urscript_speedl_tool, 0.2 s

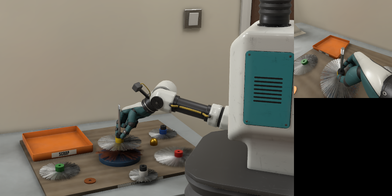R -92 604 1533, -44 85 -29, -55 0 83, 9, tips 15 28 124, 16 61 126, 7 44 71, -10 40 64, -21 39 57. Base. Camera 1468, 0 29 96, 100 0 0

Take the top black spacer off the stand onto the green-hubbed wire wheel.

speedl(in_tool([0.009, 0.000, -0.011, 0.00, 0.00, 0.00]), a=5)
rq_move(255)
set_thumb([0.000, 0.000, 0.000])
set_index([0.000, 0.000, 0.000])
set_middle([0.000, 0.001, -0.013])
set_ring([0.000, 0.000, -0.014])
set_little([0.003, 0.005, -0.011])
set_base([0.000, 0.000, 0.00])
